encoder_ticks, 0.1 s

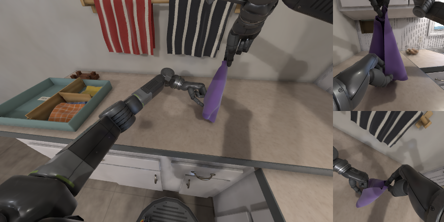R joints 128 31 -93 88 85 -94 69, 522 -143 277, 0 0 -100, 97 -24 0, 0, tips 4 47 121, 17 50 124, 7 45 63, -10 43 56, -22 42 51. L joints 76 3 -57 41 129 -80 -43, 513 -104 90, -54 -51 -67, -22 86 -47, 0, tips 16 -41 123, 17 -54 124, 6 -45 63, -10 -43 56, -22 -42 51. Torso joints 300. Base. Head 8 42. Camera 94 11 429, 71 10 -69, 14 -99 -1
3499,2398,986,3051,3014,983,2829,0,4,47,121,17,50,124,7,45,63,-10,43,56,-22,42,51,2915,2083,1401,2517,3512,1143,1564,0,16,-41,123,17,-54,124,6,-45,63,-10,-43,56,-22,-42,51,300,0,0,2048,2139,2525

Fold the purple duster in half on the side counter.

3499,2398,986,3050,3014,983,2829,0,16,50,121,18,44,121,7,44,63,-10,43,56,-22,42,51,2909,2101,1401,2551,3507,1162,1578,0,17,-49,120,18,-46,121,6,-45,63,-10,-43,56,-21,-41,51,300,0,0,2048,2139,2525
